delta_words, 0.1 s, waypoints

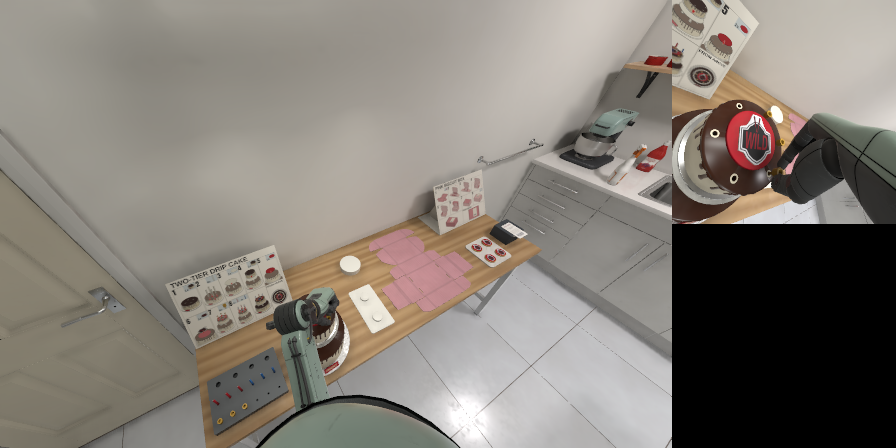R -27 769 392, 34 94 -4, 13 0 99, 2, tips 20 40 149, 22 70 150, 8 53 83, -13 50 74. Base. Head 13 42. Camera 1816, 0 67 74, 100 0 0

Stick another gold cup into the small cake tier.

R down 13 tipaway 0 close 2t500505498i501496499m500500500r500500501 B501500500 E496501
